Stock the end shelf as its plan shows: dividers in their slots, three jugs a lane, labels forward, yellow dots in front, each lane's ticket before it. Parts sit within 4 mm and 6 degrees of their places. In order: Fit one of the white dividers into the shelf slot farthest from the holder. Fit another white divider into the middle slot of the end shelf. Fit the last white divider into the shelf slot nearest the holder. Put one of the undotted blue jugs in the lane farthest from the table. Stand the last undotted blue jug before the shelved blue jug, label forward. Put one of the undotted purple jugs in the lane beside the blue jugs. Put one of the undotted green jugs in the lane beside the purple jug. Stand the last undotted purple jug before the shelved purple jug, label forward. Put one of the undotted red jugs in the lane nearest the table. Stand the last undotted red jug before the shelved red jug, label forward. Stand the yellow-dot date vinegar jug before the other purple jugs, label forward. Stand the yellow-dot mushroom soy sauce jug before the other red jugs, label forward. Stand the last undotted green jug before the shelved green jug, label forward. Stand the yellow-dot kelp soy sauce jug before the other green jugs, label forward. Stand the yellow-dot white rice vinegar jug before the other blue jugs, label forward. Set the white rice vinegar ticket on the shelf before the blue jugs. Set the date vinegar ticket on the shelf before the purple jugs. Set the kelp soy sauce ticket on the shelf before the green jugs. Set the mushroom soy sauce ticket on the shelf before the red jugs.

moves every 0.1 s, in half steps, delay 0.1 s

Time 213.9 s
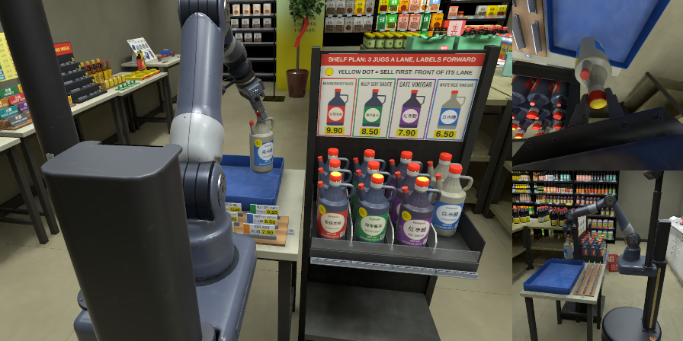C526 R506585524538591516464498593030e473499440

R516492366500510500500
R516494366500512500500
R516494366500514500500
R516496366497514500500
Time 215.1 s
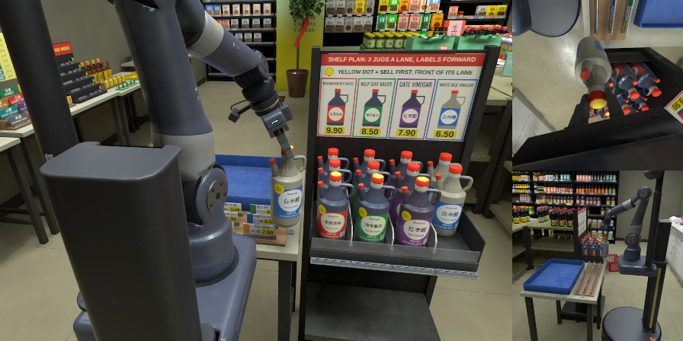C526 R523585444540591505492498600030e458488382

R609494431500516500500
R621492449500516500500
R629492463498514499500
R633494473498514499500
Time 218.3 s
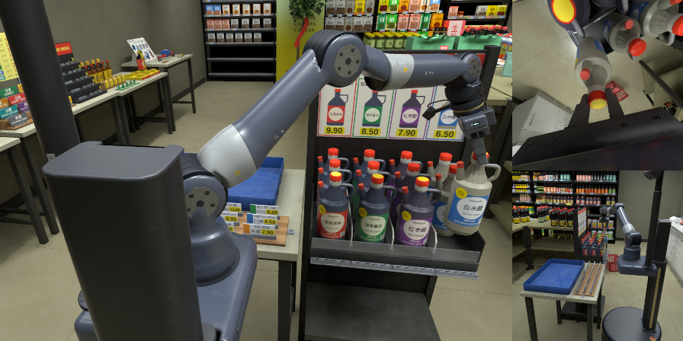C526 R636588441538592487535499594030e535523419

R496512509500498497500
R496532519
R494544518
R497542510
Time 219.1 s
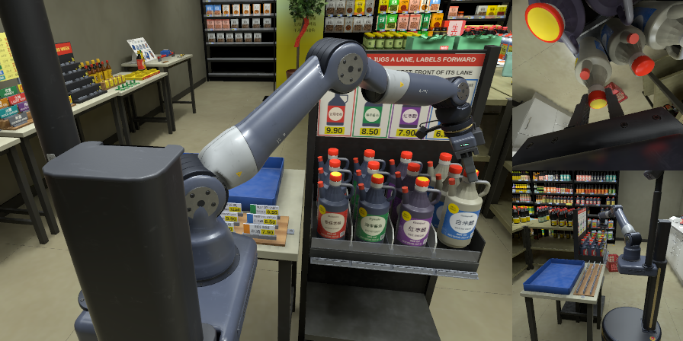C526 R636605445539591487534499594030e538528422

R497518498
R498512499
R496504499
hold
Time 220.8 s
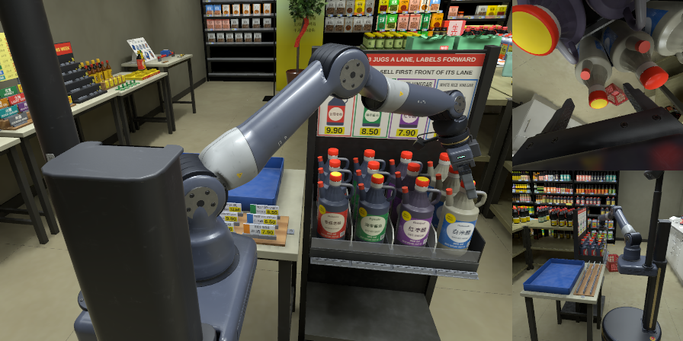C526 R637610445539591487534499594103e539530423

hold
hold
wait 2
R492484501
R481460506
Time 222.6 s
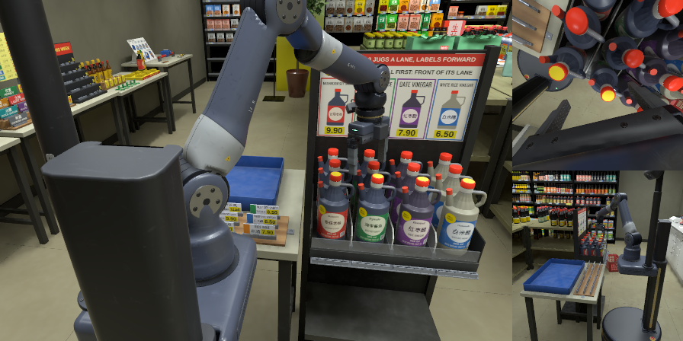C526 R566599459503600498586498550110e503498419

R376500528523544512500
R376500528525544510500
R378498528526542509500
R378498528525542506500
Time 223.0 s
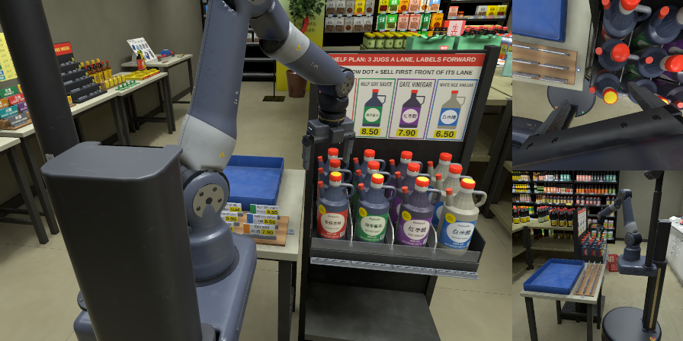C526 R536599466499598518599498516110e488491412

R380498529522540504500
R381498527520536503500
R391498524519530501500
R404498519516526502500
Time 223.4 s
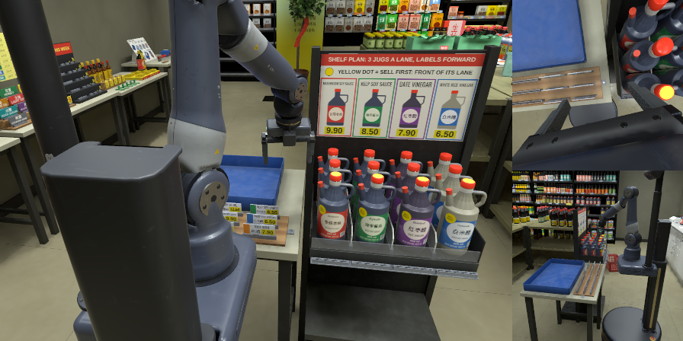C526 R514599471504595530600498493110e473488402

R424500516513520502500
R443500513509512501500
R466498510504506501500
R486498505503502500500
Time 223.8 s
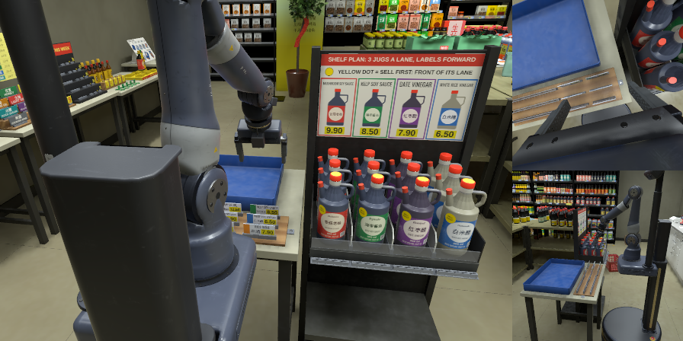C526 R501599474507593536598499482110e469487397

R497500500
hold
hold
hold
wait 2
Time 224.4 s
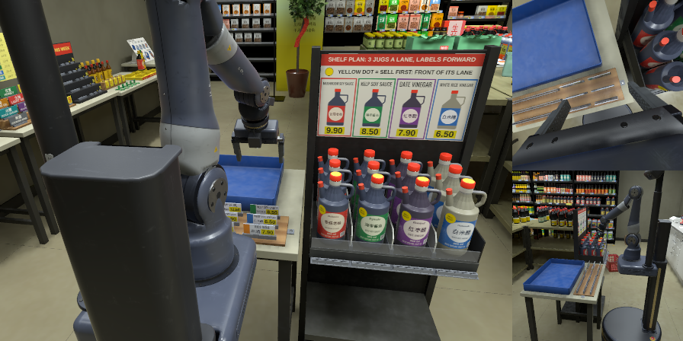C526 R501599474507593536598499482110e469487397

R504502501
hold
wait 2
R500502500
R500510500e500510500
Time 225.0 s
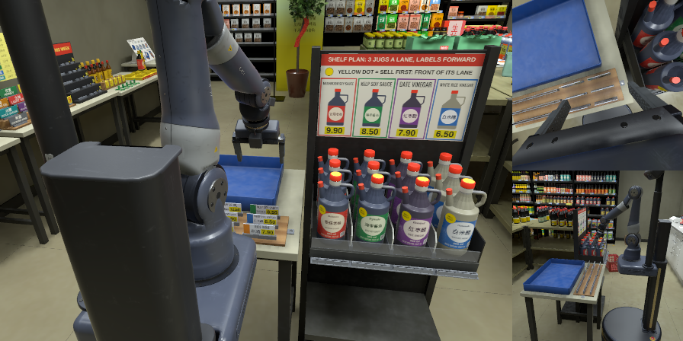C526 R501599474507593536598499482110e469487398

R500522500e498524499
R501534498e500536497
R501542498e502542501
R500552500e504542508
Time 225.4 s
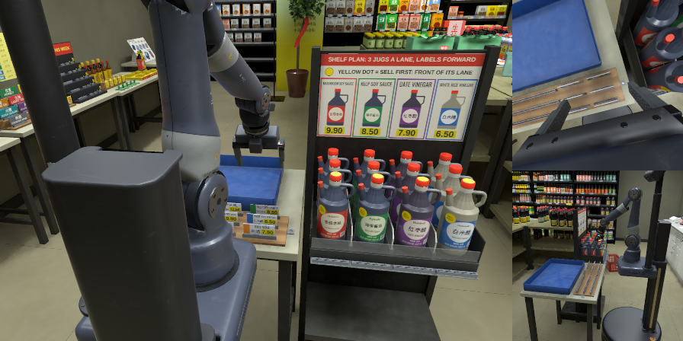C526 R501605474507593536598499482110e469494398

R500552500e504542508
R500544500e500542503
R501538498e498540499
R500536500e500540497
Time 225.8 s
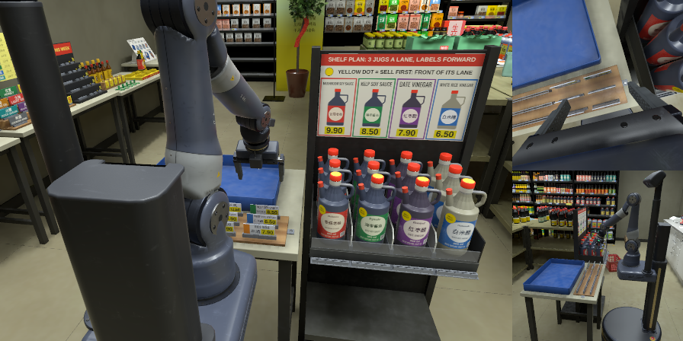C526 R501616474507593536598500482110e470503399

R502538501e500540500
R502540501e500542500
R501540498e498542499
R501540498e498542499
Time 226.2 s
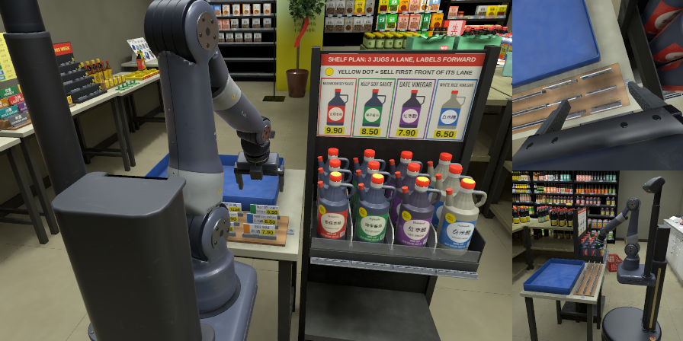C526 R501625474507593536598499482110e470512399

R500540500e500542500
R500540500e500542500
R500540500e500540500
R501540498e500540500
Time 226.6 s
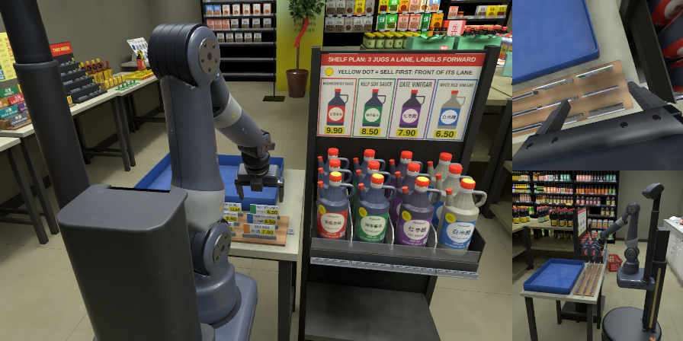C526 R501634474507593536598499482110e470521399

R501538498e500540497
R500528500e494540491
R500516500e494528491
hold
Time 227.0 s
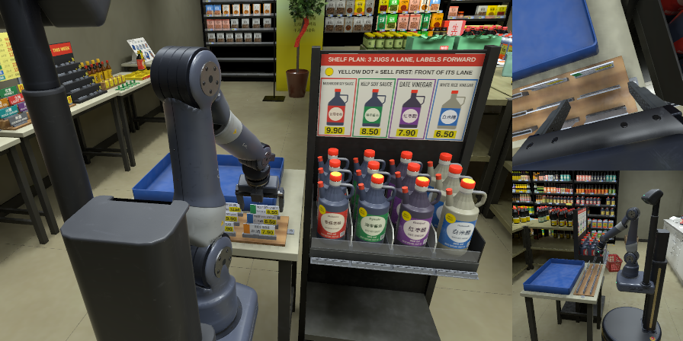C526 R501641474507593536598499482110e469529397

hold
hold
hold
hold
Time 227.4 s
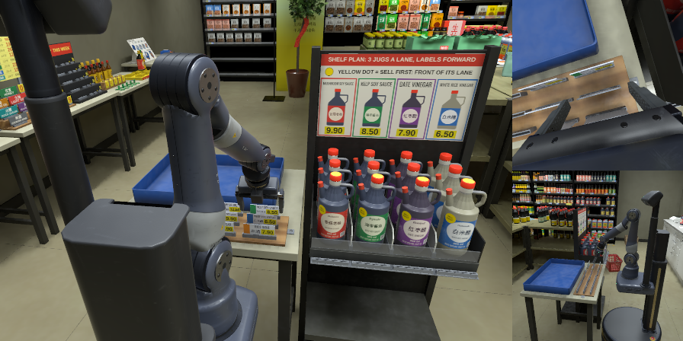C526 R501641474507593536598499482110e469529398

R502516504500502500500
R502530507
R501534506
R501532506
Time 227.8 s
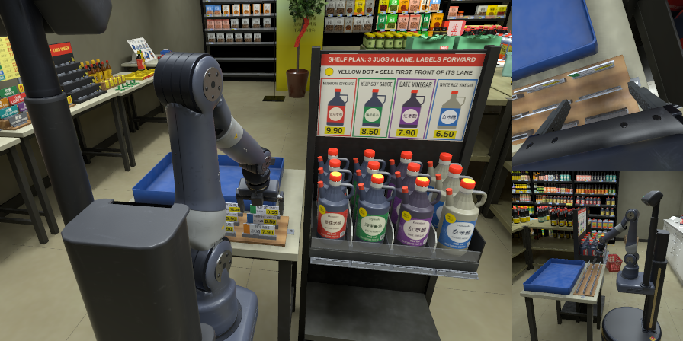C526 R502646475508593536598499481110e471529403

R501532506
R500530503
R502518501
hold
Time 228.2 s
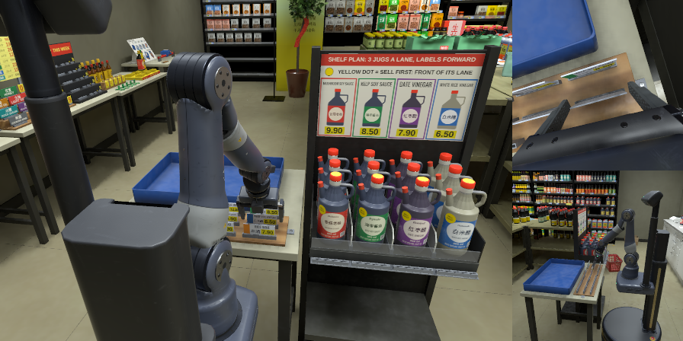C526 R502652476508593536598499481110e474530409

hold
hold
hold
R498500499500500500497
hold
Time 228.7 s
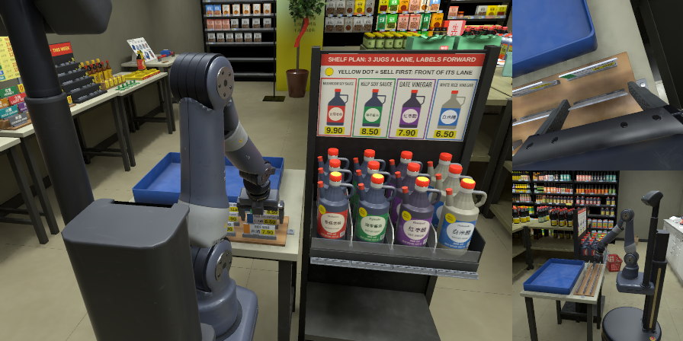C526 R502652476508593536598499481109e474530409

hold
R501500498500500500497
hold
R500500500500500500497
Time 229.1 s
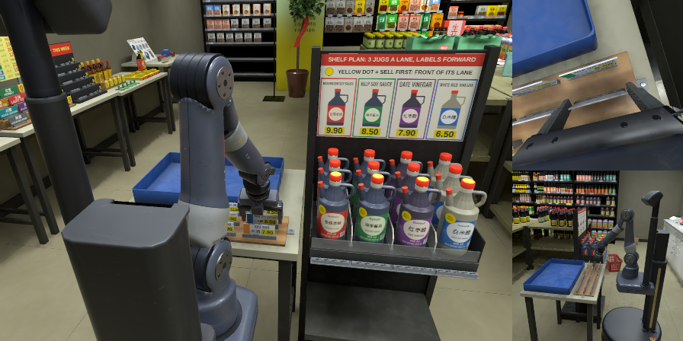C526 R502652476508593536598499481101e474530409

hold
R502500501500500500497
hold
R501500498500500500497
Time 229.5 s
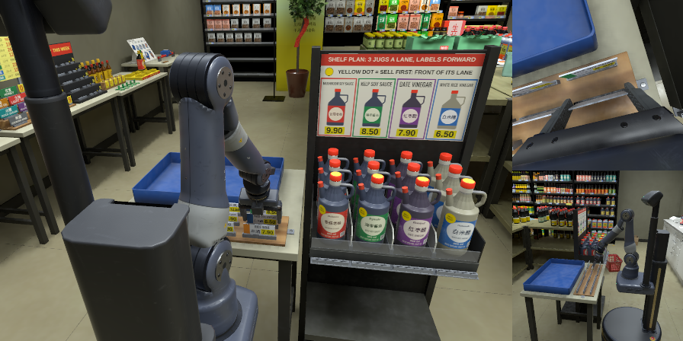C526 R502652476508593536598499481098e474530409

hold
R500500500500500500497
hold
hold
R500482500
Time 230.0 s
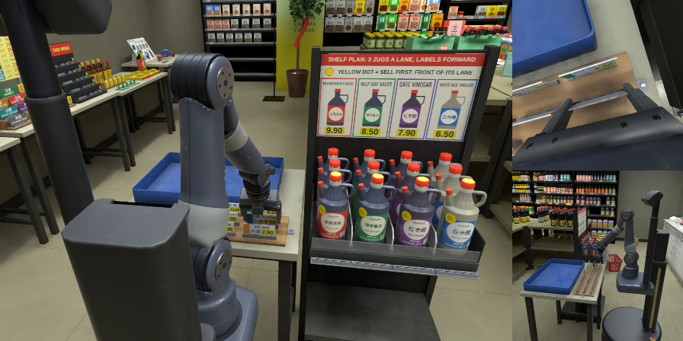C526 R502652476508593536598499481095e474530409

R500454500
R506430485
R518416461
R533428430
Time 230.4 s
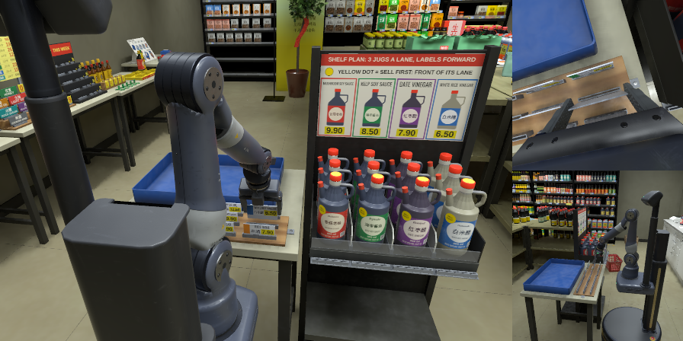C526 R503638472508593536598499481095e467529395

R546456403
R562480394
R578492406
R599504429
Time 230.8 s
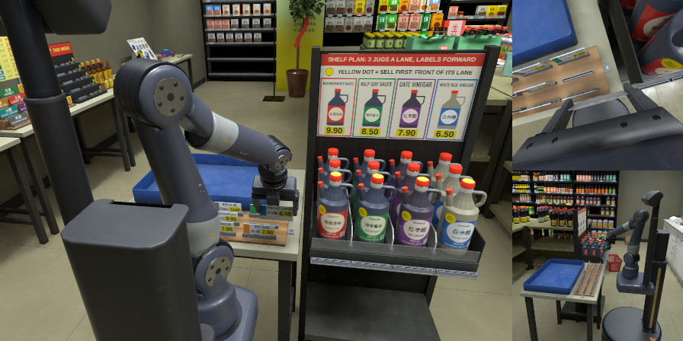C526 R519632449507592537598500481095e457530386

R617516454
R628524470
R631526476
R631526476
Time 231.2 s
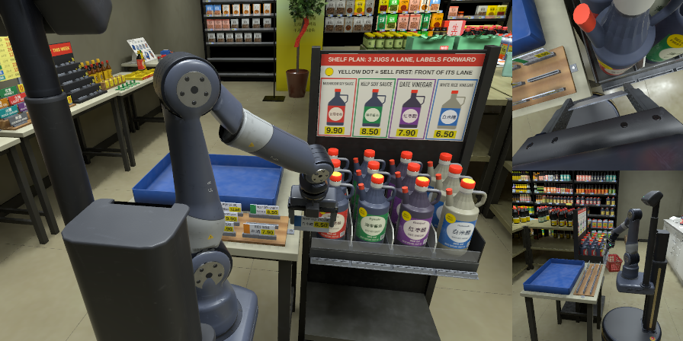C526 R546636443507593537598500482095e476529397

R631526476
R631526476
R630526478500500500500
R628526477
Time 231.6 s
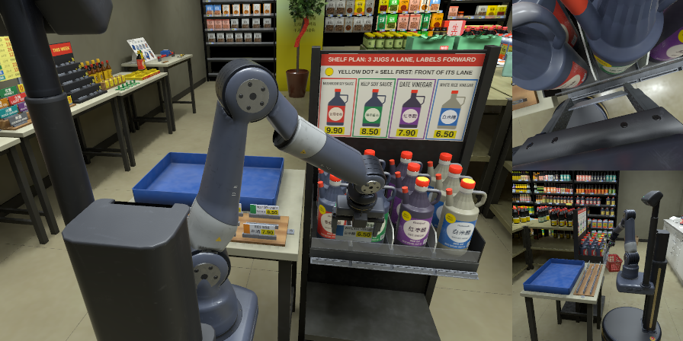C526 R570640439507593537598500482095e500535402

R629526475
R628524477
R627524479
R628526477
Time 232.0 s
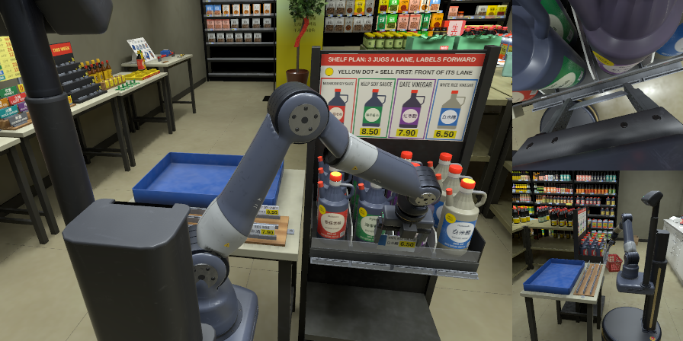C526 R598645433507593537598500482095e522548402

R625526477
R619524480
R602524483
R581524487
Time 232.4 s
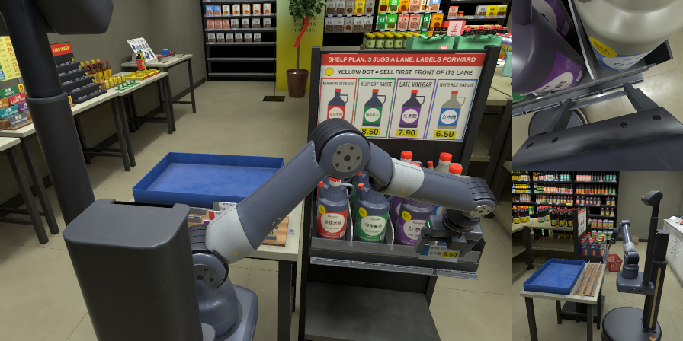C526 R623651429506593537598500482095e541567400

R559520491
R534512495
R514504498
hold
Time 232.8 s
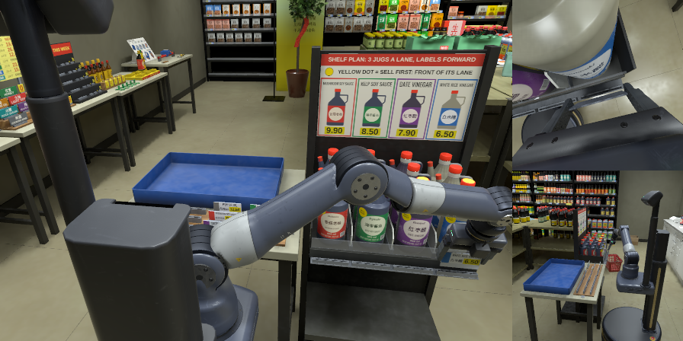C526 R632654427507593537598500482095e547576400

hold
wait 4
R496498502
hold
hold
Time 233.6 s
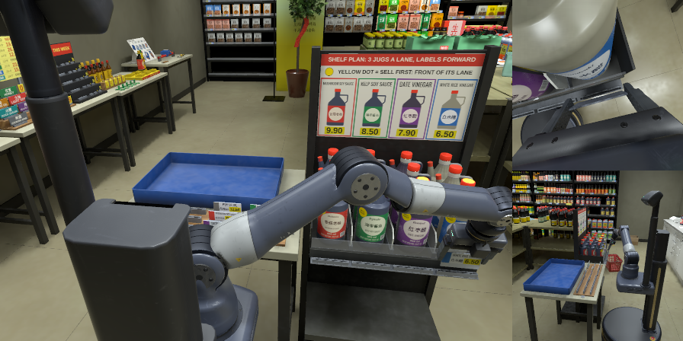C526 R632654428507593537598500482095e547576400

hold
R499508504
R501520508498502499500
R501524508
R500522503
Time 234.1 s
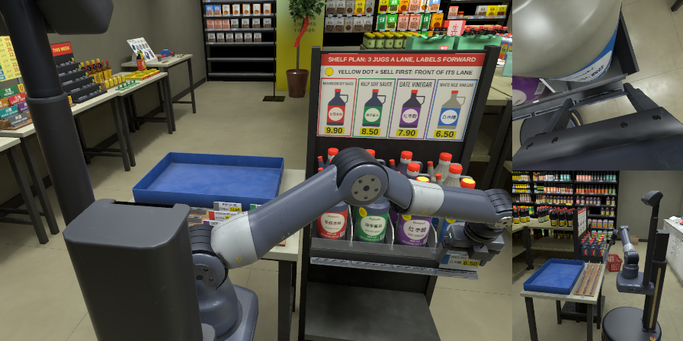C526 R632658429508593536598499481095e547577401

R498522499
R497520500
R497510500
hold
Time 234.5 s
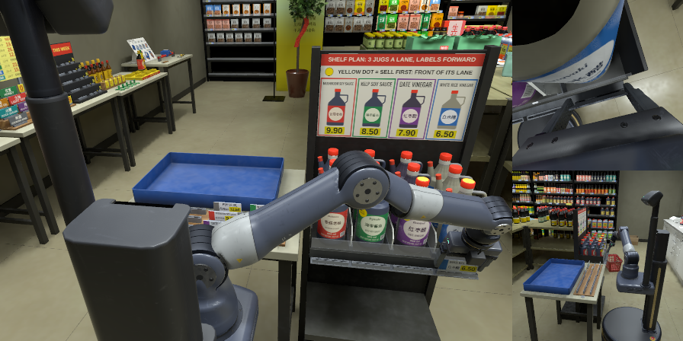C526 R632662429508593536598499481095e548579401

R498498499
hold
hold
R497498500500500500515
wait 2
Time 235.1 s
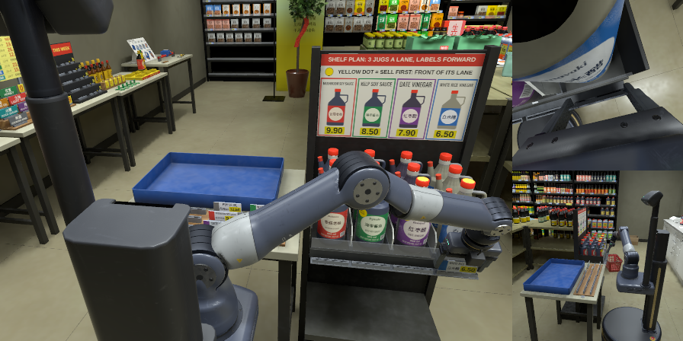C526 R632662429508593536598499481104e548579401

hold
hold
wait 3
R497490490
R495476476
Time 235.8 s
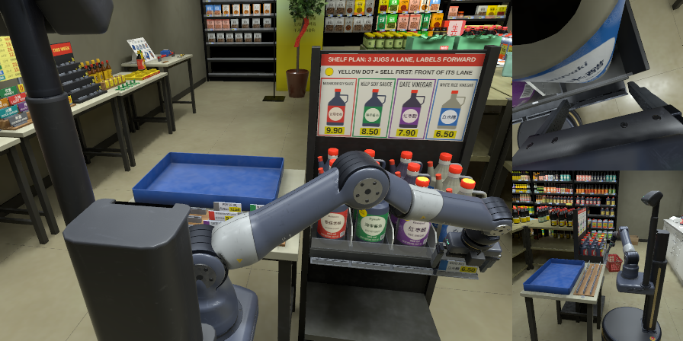C526 R632661428508593536598499481110e548579400

R487462471
R476454475
R452454497
R422462530
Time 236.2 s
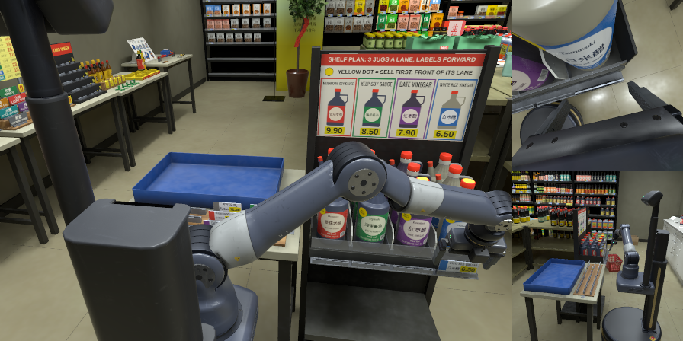C526 R627653424508593536598499481110e543569398

R395468545
R380476539
R376480528499498502500
R375482525
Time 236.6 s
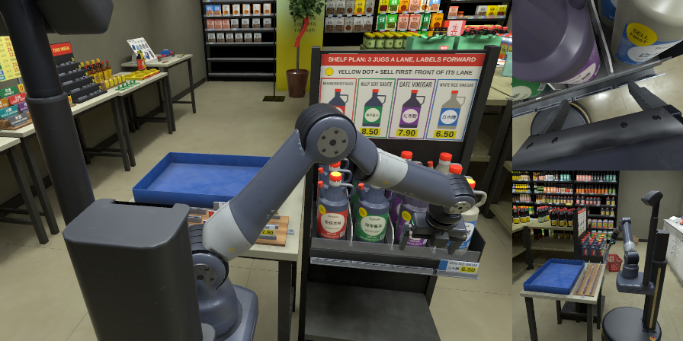C526 R603647432508593536598499481110e525550402

R374484524
R372484523
R372484523
R372484523
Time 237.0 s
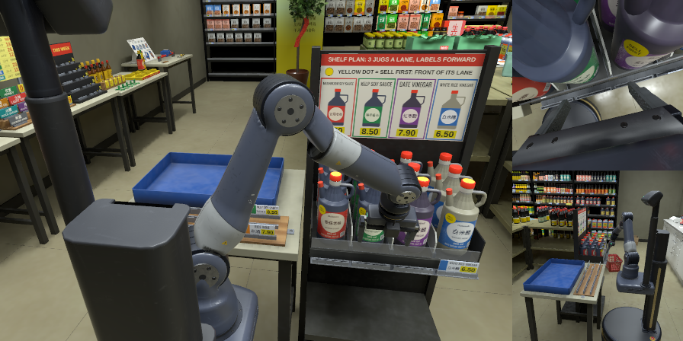C526 R575644437508593536598499481110e505538402

R373484521
R375484523
R376486524
R374486524502498501500
